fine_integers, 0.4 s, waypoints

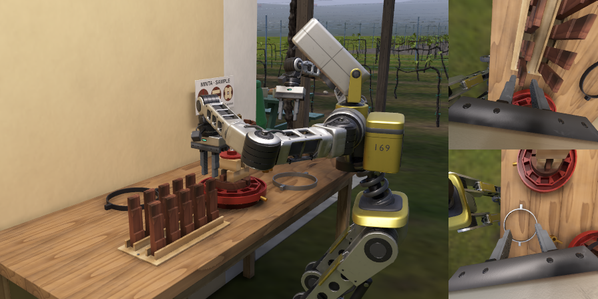R 299 -195 272, 1 32 -95, 100 0 1, 48. L 421 298 182, 0 0 -100, 96 -27 0, 30. Base. Camera -100 1476 598, 36 -90 -26, -93 -37 -1
29945,-19507,27210,-20508,-20493,-3408,4829,42097,29802,18217,24957,19011,-8,2984,0,0,0

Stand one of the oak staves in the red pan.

29962,-19480,27201,-20497,-20507,-3393,4829,41929,29712,14598,25024,18995,144,2984,0,-1,0
